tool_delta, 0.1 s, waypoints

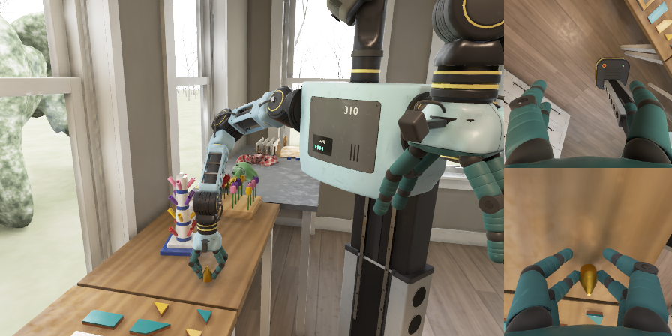R -125 574 918, 0 100 0, 100 0 -5, 40, tips 19 -28 131, 19 28 131, -19 20 130, -19 -19 130. L 216 155 357, 0 100 0, -53 0 85, 112, tips 19 66 131, 19 -66 131, -19 -66 131, -19 66 131. Base. Camera 604, 0 26 97, 100 -1 0

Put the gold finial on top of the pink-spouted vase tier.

R516492453501499500501t500500499i500500500m500483493r500517493 L500500500500500500500 B500500500
